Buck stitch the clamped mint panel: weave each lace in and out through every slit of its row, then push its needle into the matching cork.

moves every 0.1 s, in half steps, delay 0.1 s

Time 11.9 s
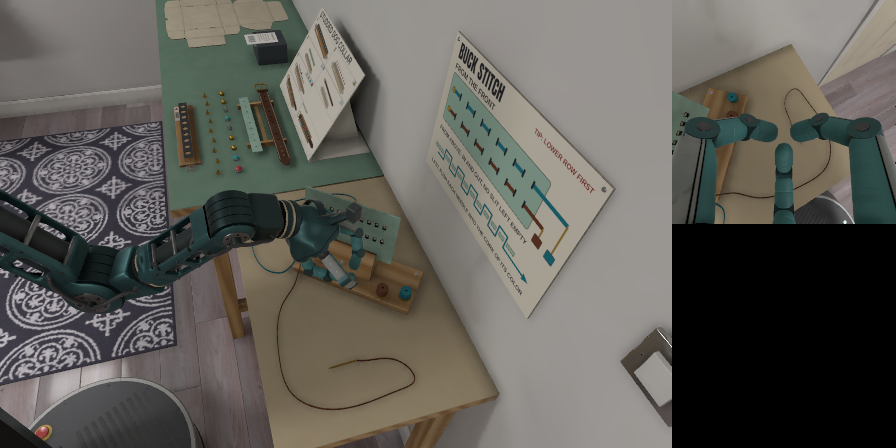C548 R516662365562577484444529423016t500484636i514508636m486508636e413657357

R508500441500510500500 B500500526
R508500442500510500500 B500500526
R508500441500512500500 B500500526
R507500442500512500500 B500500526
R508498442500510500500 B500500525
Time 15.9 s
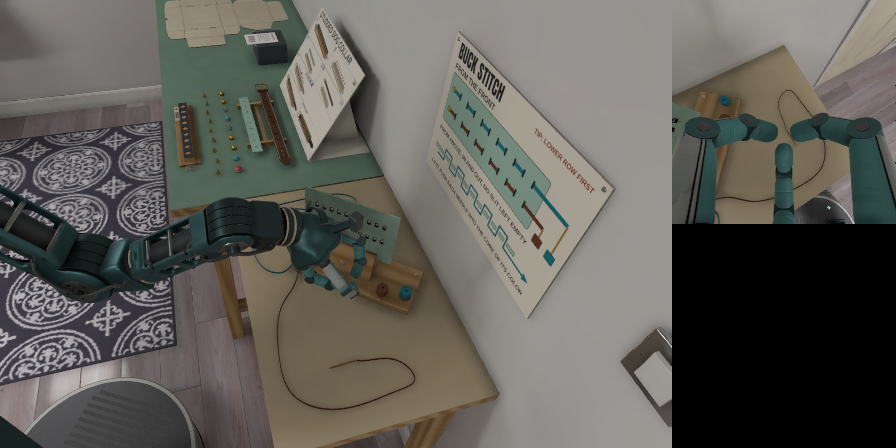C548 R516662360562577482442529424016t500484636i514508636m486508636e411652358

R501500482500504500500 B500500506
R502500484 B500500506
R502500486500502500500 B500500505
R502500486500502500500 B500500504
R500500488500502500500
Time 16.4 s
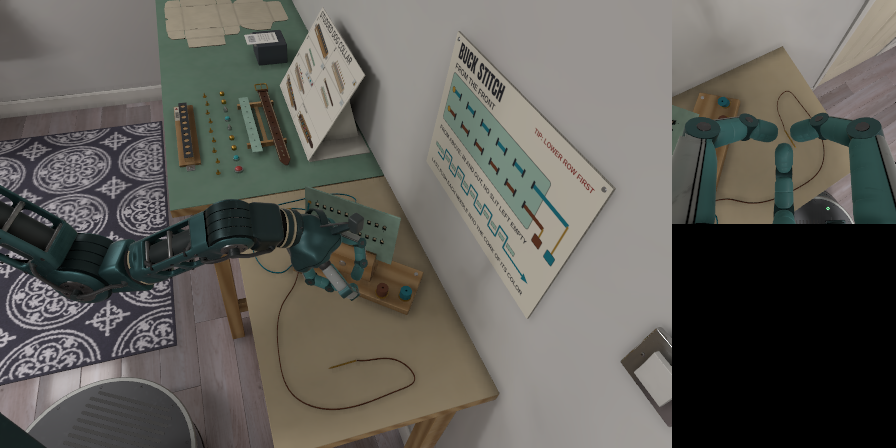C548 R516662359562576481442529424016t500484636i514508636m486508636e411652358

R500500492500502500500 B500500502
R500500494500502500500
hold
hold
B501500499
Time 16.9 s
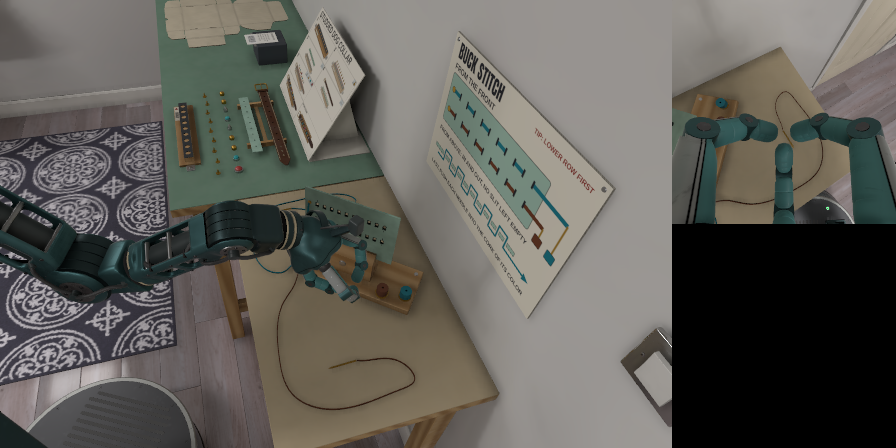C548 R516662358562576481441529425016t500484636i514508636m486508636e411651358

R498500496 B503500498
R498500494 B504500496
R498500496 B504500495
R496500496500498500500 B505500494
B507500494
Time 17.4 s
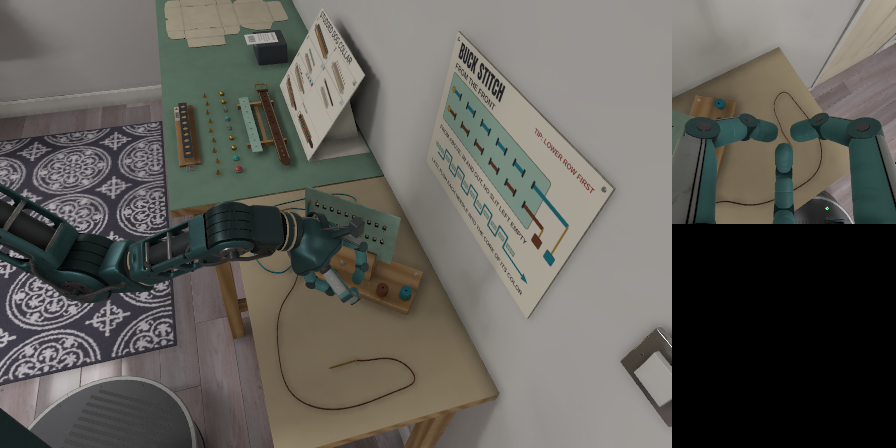C548 R517662357562576480440529425016t500484636i514508636m486508636e411652358

R496498496500498500500 B508500493
R494498498500498500500 B508500492
R494500498500498500500 B509500491
R494502496500496500500 B510500491
R492500496 B511500490
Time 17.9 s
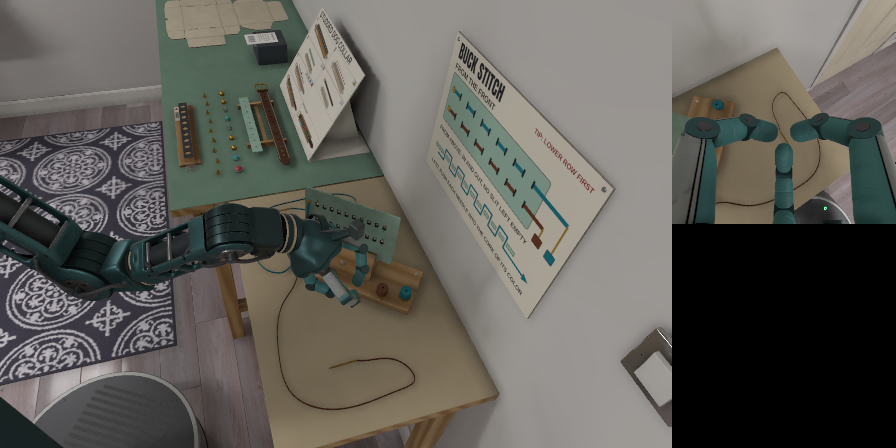C548 R517662356562576480440529426016t500484636i514508636m486508636e411652360

R492500498500496500500 B511500489
R492500498500496500500 B512500488
R490500499500496500500 B513500488
R490500499500496500500 B514500487
R490500499500496500500 B515500487
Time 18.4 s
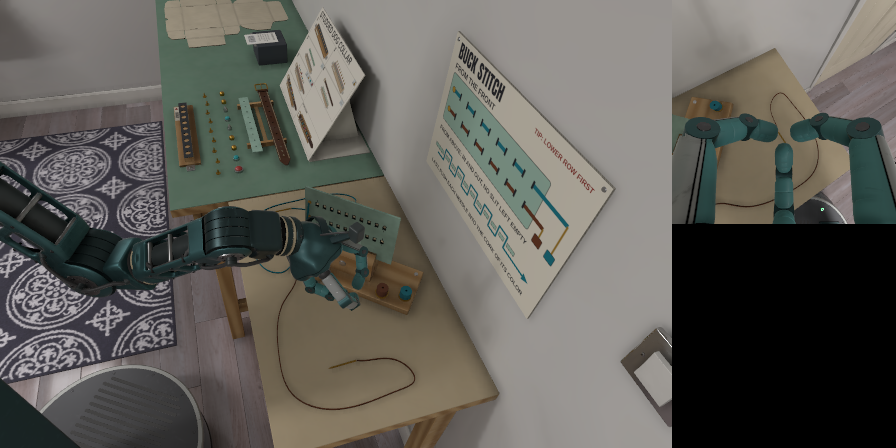C548 R516662355562576480439529426016t500484636i514508636m486508636e412653363

R490500499500496500500 B515500486
R490500499500494500500 B515500486
R490500497500494502500 B516500485
R490500499500494502500 B517500485
R490500499500494500500 B517500484
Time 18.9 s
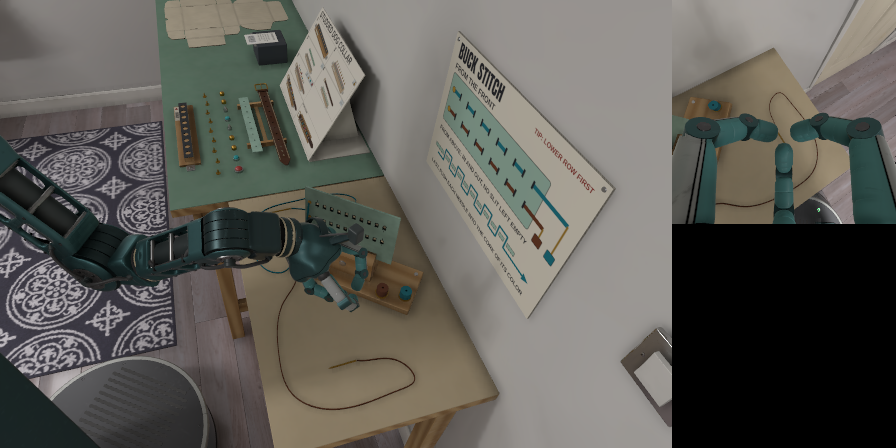C548 R516662354561576480439529426016t500484636i514508636m486508636e413654366

R488500502500494500500 B517500484
R488500500500494500500 B517500484
R488500500500494500500 B517500483
R488500500500494500500 B517500483
R488500500500494500500 B518500483
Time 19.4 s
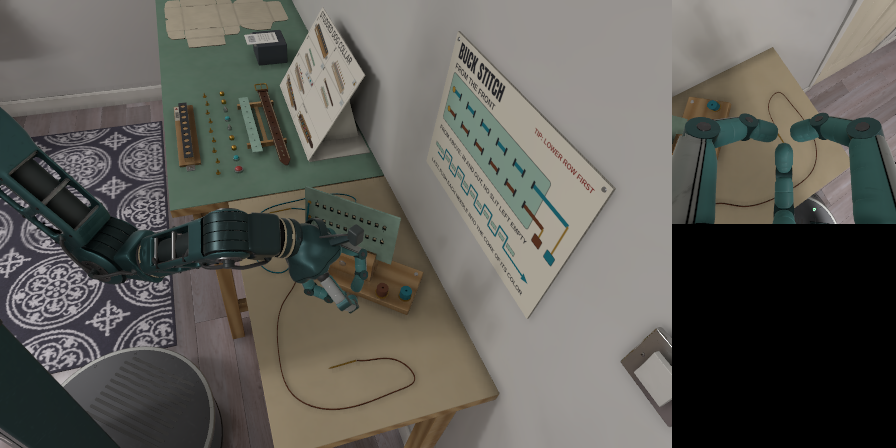C548 R516662353561576479439529426016t500484636i514508636m486508636e415655370

R488500502500494500500 B518500484
R489500505500494500500 B518500484
R489500505500494500500 B517500484
R488500501500494500500 B517500483
R488500501500494500500 B517500484
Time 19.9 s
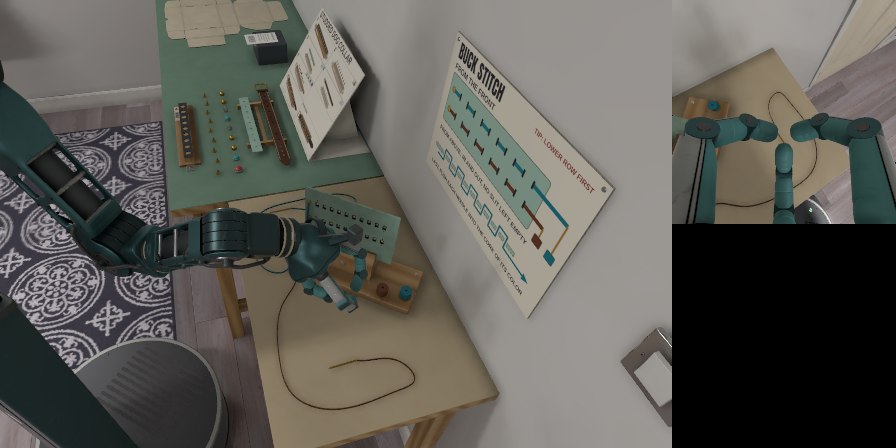C548 R516662354561576479439529427016t500484636i514508636m486508636e417657375

R488500501500494500500 B517500484
R488500503501494502500 B516500485
R491500505501494502500 B516500485
R491500505500494500500 B516500486
R490500503500494500500 B515500486
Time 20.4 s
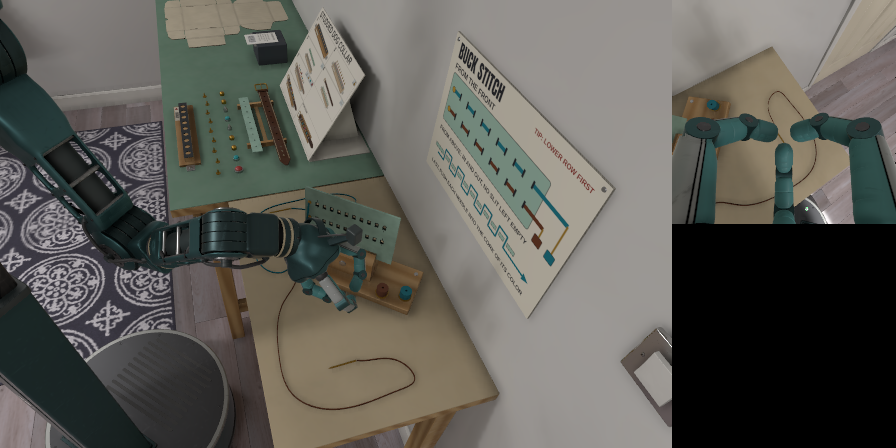C548 R515662354561576479438529427016t500484636i514508636m486508636e420657379

R491500503500494500500 B514500487
R491498503500494500500 B514500487
R491500503500494500500 B513500488
R493500505500494500500 B512500489
R493500505 B511500490
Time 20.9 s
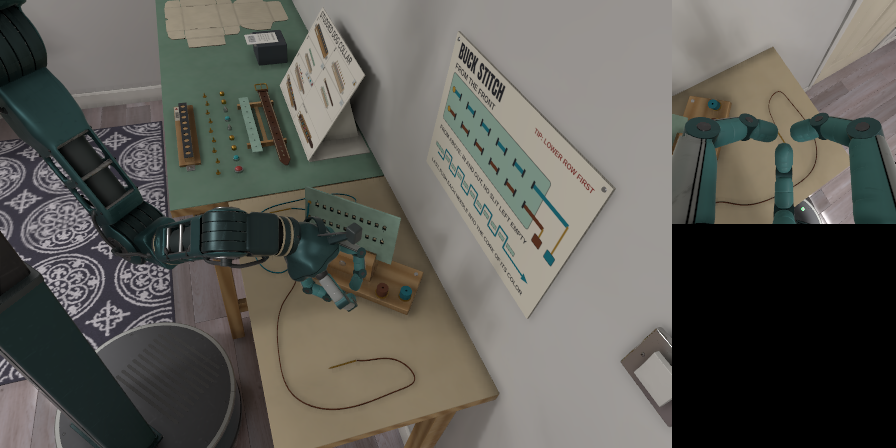C548 R515662354561576479439529426016t500484636i514508636m486508636e422658383

R493500503500496500500 B511500490
R493500503502496499500 B510500491
R495500504502496499500 B509500492
R496500506500496500500 B508500493
B507500493
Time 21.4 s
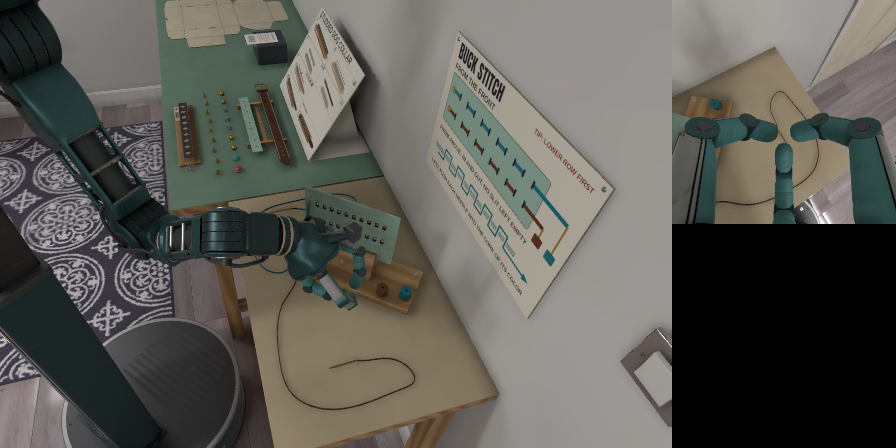C548 R515662355562576480439529426016t500484636i514508636m486508636e424659386

R497500503500496500500 B506500494
R498500505 B506500495
R498500505500498500500 B505500497
R499500507500498500500 B503500497
B502500498
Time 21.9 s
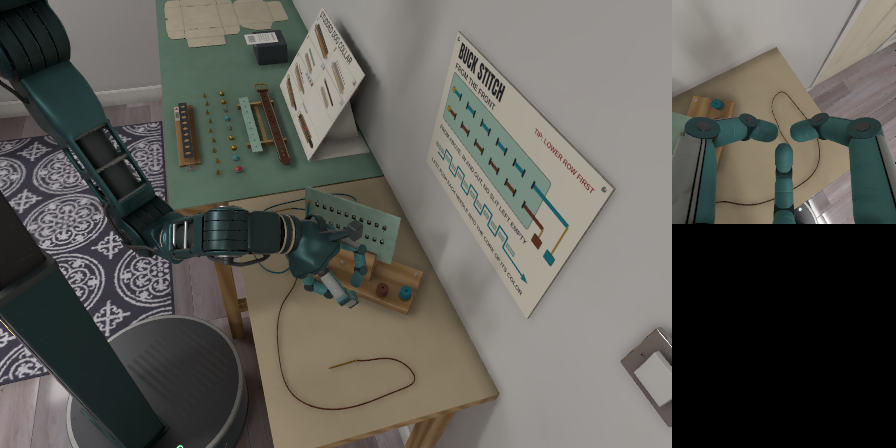C548 R516662356562576480440529426016t500484636i514508636m486508636e425659388

R499500503
R500500504500498500500
hold
hold
R501500502
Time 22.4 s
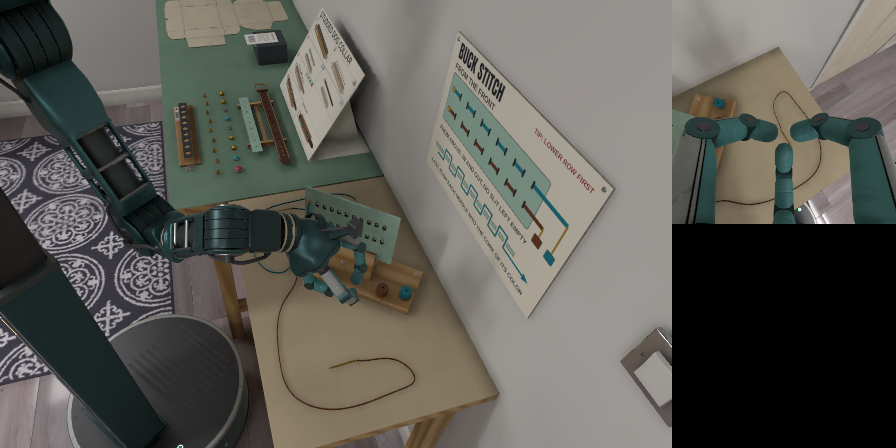C548 R516662357562576481441529425016t500484636i514508636m486508636e425659388

hold
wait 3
R500498500
Re505508496
Re508514494
Re510518493
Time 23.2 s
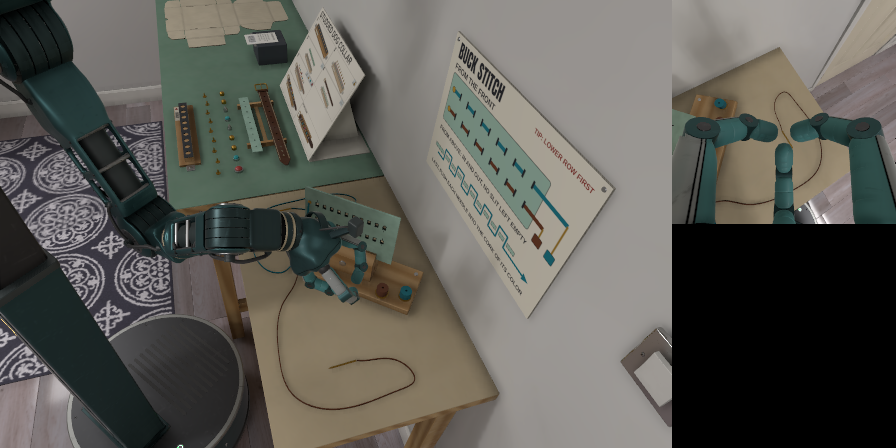C548 R516662357562576481441529425016t500484636i514508636m486508636e426659388

Re513518490
Re515522489
R500498500e517524488
Re518524487
Re518524486
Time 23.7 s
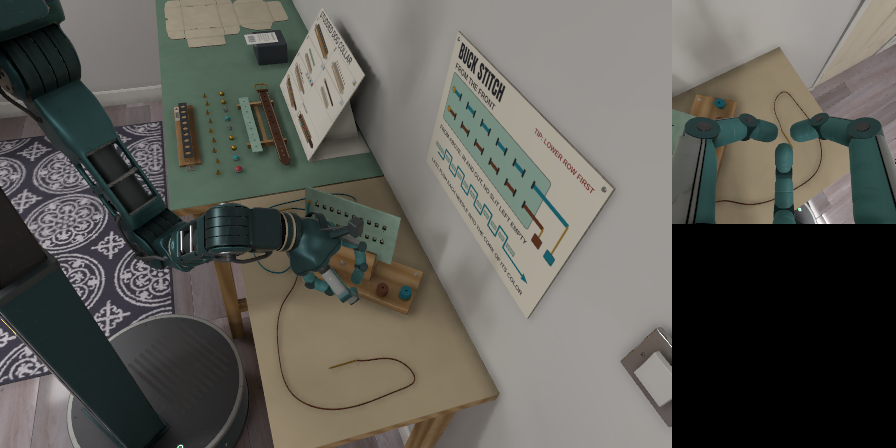C548 R516662357562576481441529425016t500484636i514508636m486508636e429665386

Re518524486
Re519522485
Re519522485
Re519522485
Re519522485
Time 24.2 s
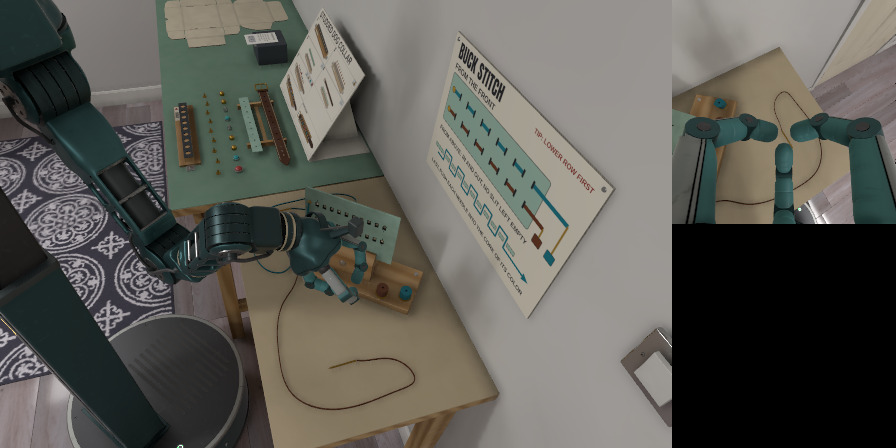C548 R516662357562576481441529425016t500484636i514508636m486508636e434671382

Re519520485
R500500500e517518488
Re515514489
Re512510492
Re508508494
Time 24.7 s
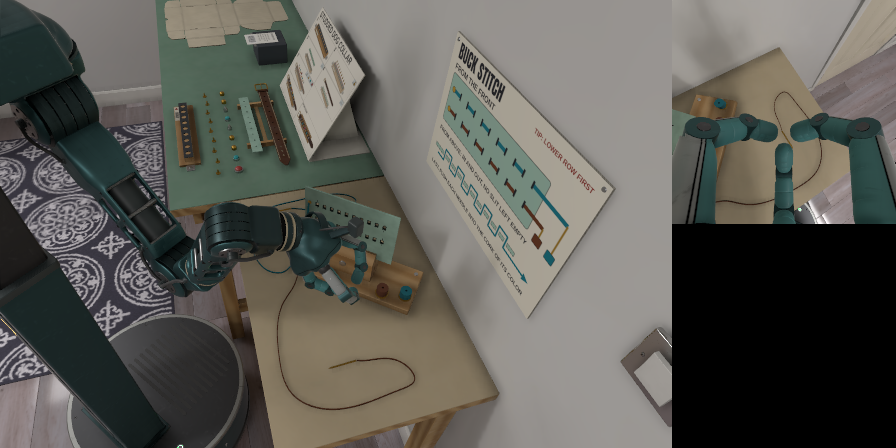C548 R516662357562576481441529425016t500484636i514508636m486508636e439676378

R500502500
Re504504498
hold
hold
hold
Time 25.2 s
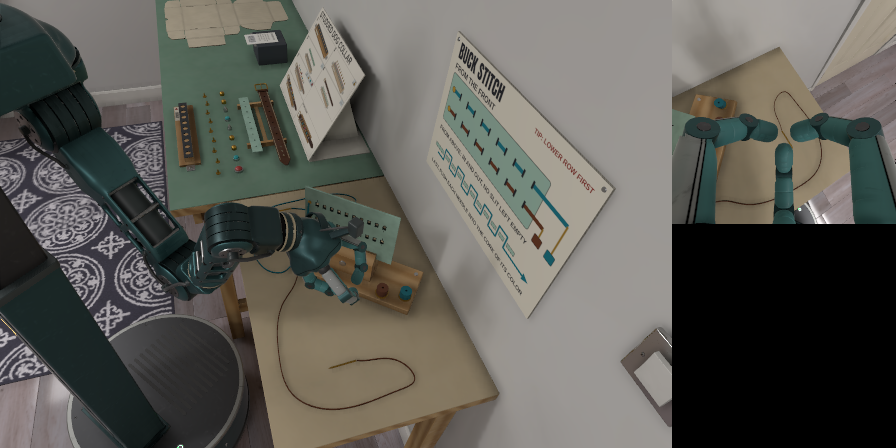C548 R516662357562576481441529425016t500484636i514508636m486508636e440678377

hold
E494499
E474497
E443494
E409491
E381488
E363486
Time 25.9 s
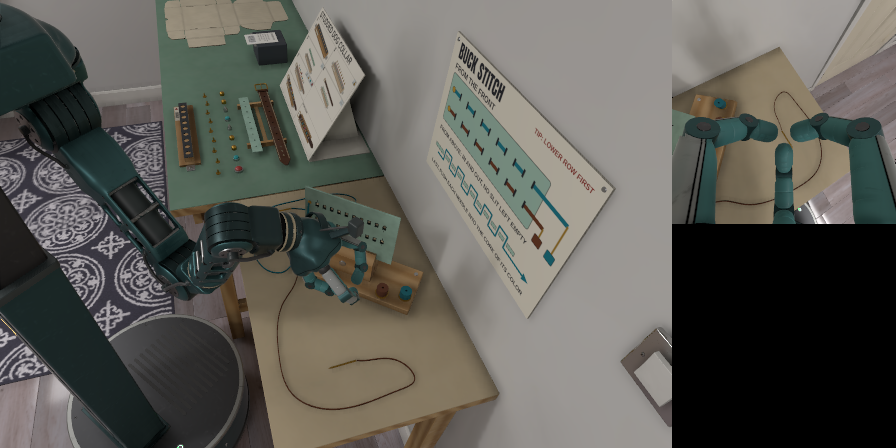C548 R516662357562576481441529425016t500484636i514508636m486508636e440678377

E358486
E368487
E390489
E423492
hold
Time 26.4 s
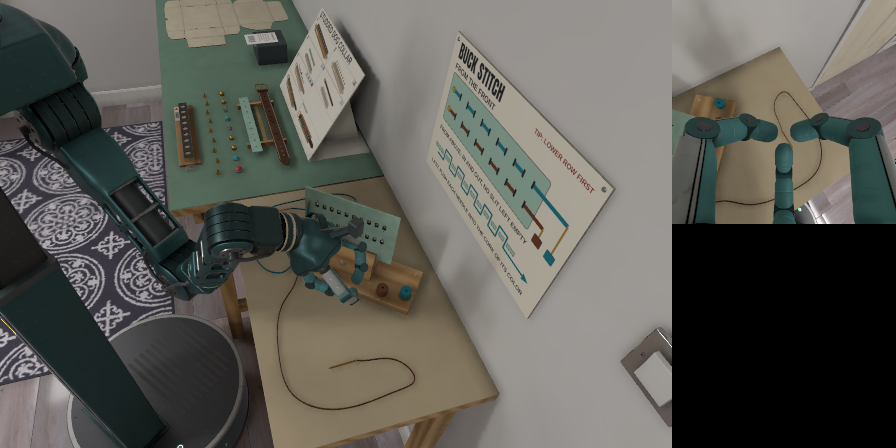C548 R516662357562576481441529425016t500484636i514508636m486508636e440678377

hold
hold
hold
hold
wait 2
R504514496502500504500
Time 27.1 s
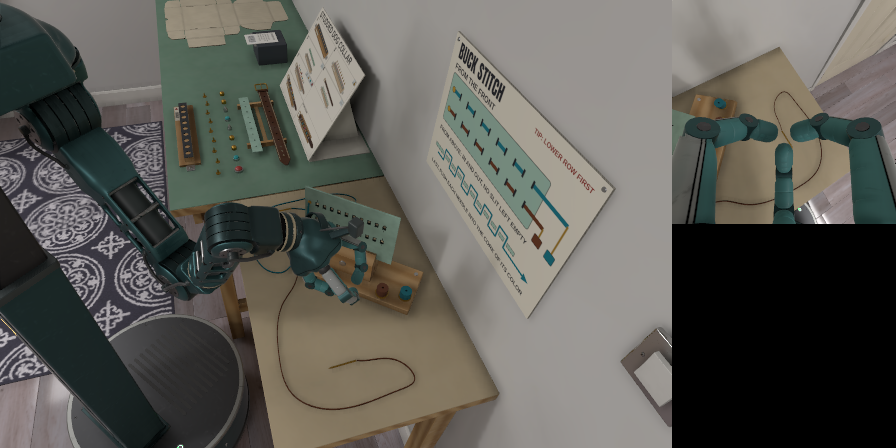C548 R516662357562576481441529425016t500484636i514508636m486508636e440678377

R511530491505500511500
R518546486506500517500
R520560482508502523500
R520580482509502529500
R518596484511500533500
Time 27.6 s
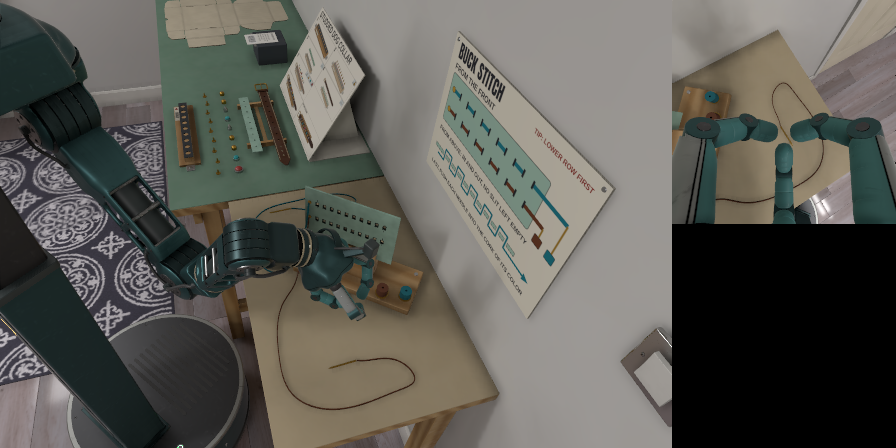C548 R519672355552584484437525427016t500484636i514508636m486508636e442676377

R511606489512498537500
R503612494512498539500
R492604501510496537500
R485596506508496535500
R481576508507496529500
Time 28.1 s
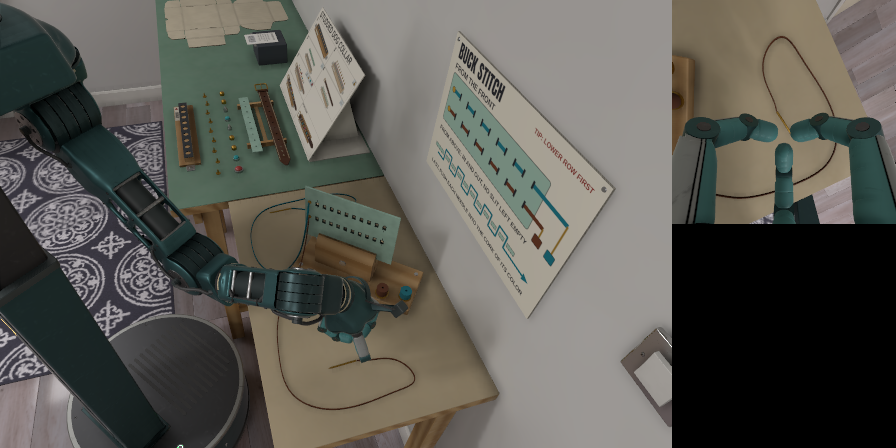C548 R520700353521598494432510427016t500484636i514508636m486508636e446672377

R481560508506498523500
R485544506504498517500
R489528505503498510500
R494514503501498506500
hold
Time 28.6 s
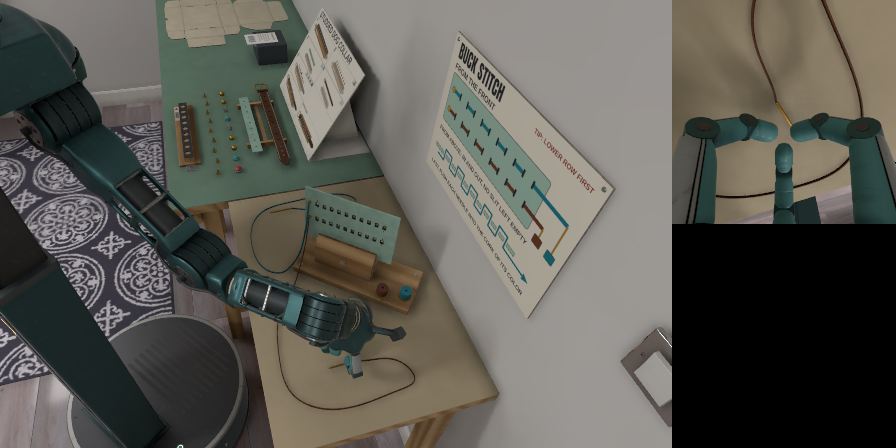C548 R516715354501600500433501426016t500484636i514508636m486508636e448669377

hold
hold
R502514498
R506528497500502500500
R506532497
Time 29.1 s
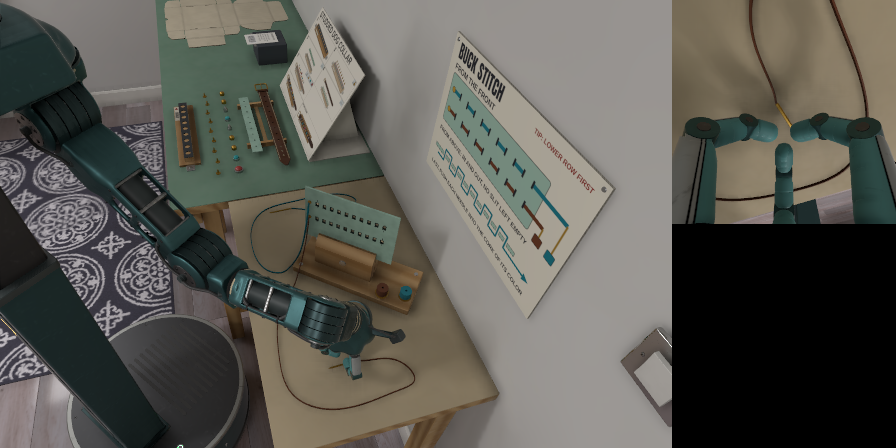C548 R515718354500600500433500426016t500484636i514508636m486508636e449669377

R504526498
R506516503
R510510505
R514506503
R512506503
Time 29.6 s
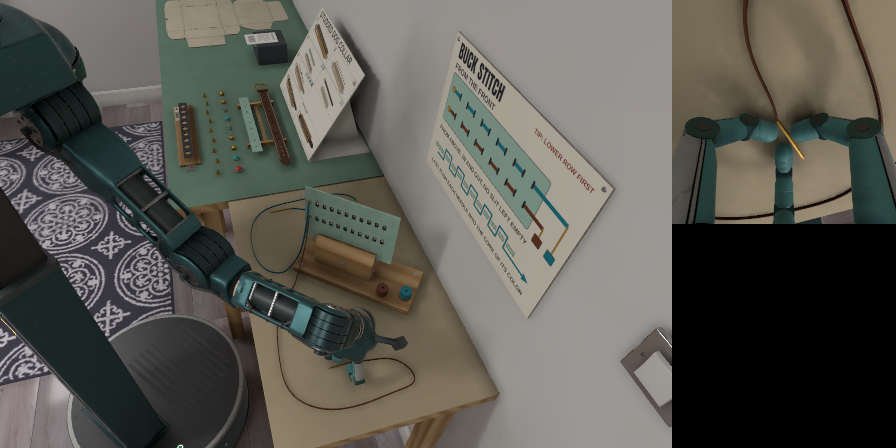C548 R518723355500600500433500426016t500484636i514508636m486508636e450667377

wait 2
Rt500499501m500500501
hold
Rt500502501i498499501m502499501
Rt500504500i496498500m504498500
Rt500505500
Rt500504500i496498500m504498500
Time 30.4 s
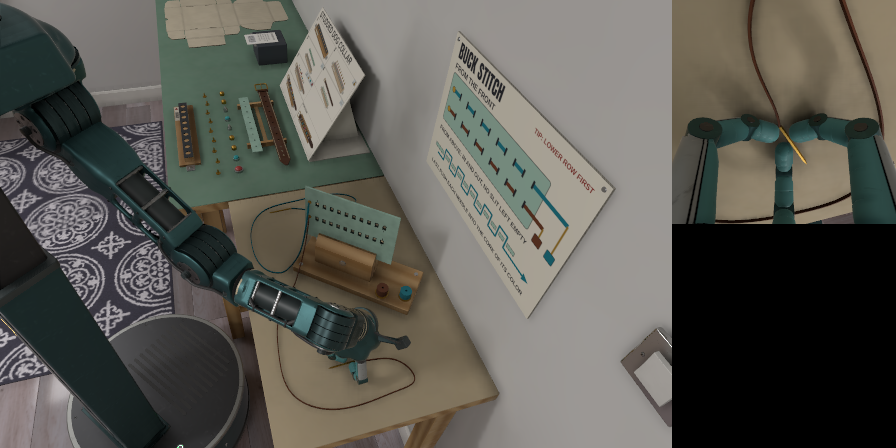C548 R519723355500600500433500426012t500486636i512507636m487507636e451666377

Rt500504500i496498500m504498500
Rt500504501i496498501m504498501
Rt500504500i501500500m504498500
Rt500505500m505497500
Rt500503498i495497497m504498497
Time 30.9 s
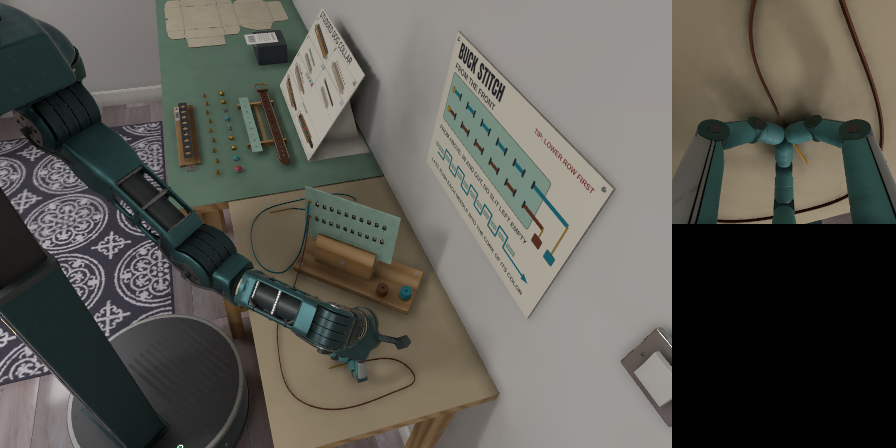C548 R519723355500600500433500426003t500491637i509505637m492505637e451666377

Rt500506494i488493492m509495492
Rt500511490i483490486m515491485
Rt500512489i482490484m516491484
R498502500t500512490
R498490500i482490485m515491485
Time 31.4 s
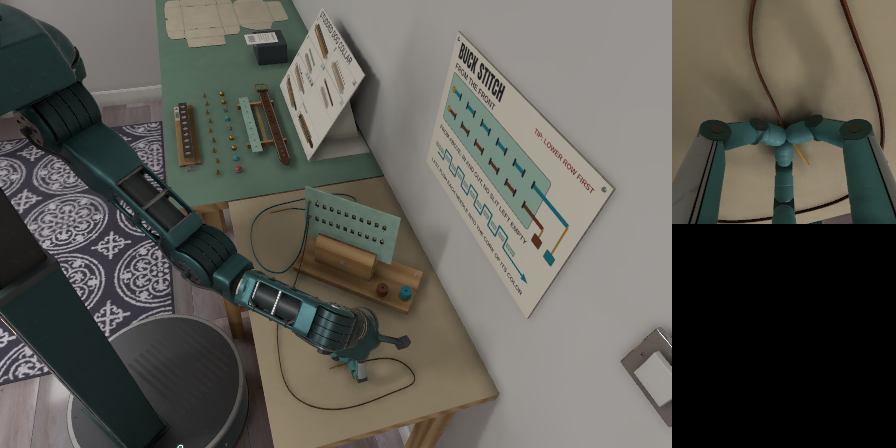C548 R519723355500600500433500426001t500493636i510506636m493504636e451666377

R500476500
R502472502496494498500
R505478507492486497500
R509484511485476494500
R513484513479466494500
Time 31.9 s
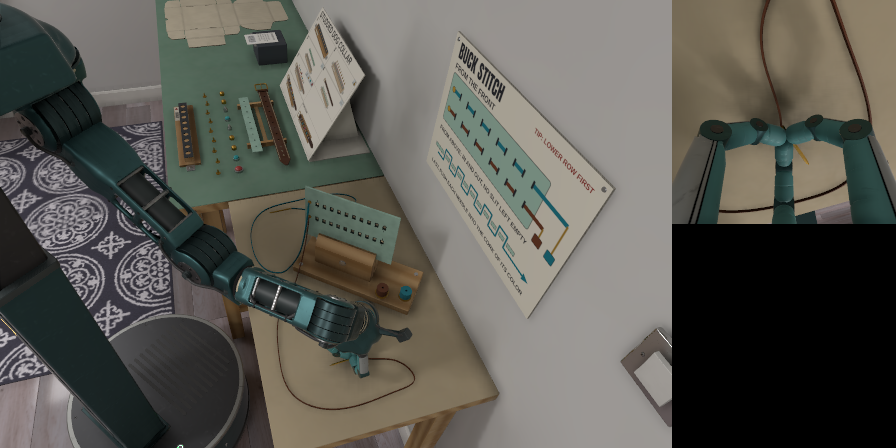C548 R519719355501600497436499423001t500493636i510506636m493504636e451666377

R512486517473456491500
R514486518469452489500
R512488515467450488500
R512488515465448488500
R508488515465448488500
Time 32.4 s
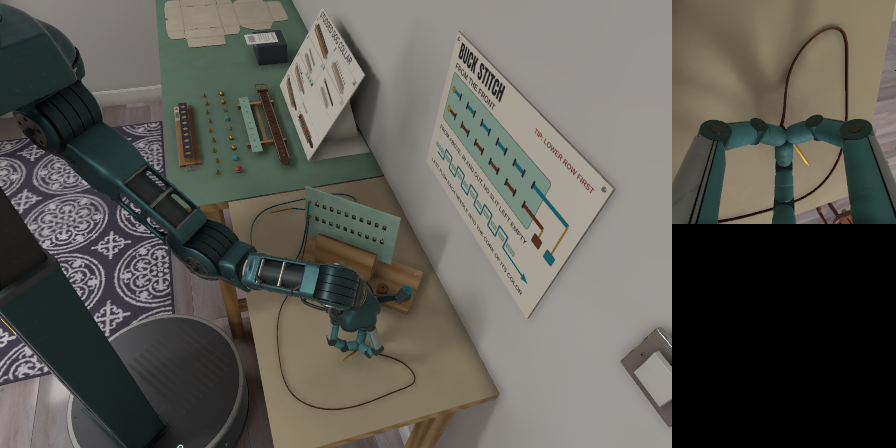C548 R523715359516596475470481407001t500493636i510506636m493504636e451671385

R506490515465450488500
R504490515465450488500
R502490516465448488500
R498490518465448488500
R496492520463448490500
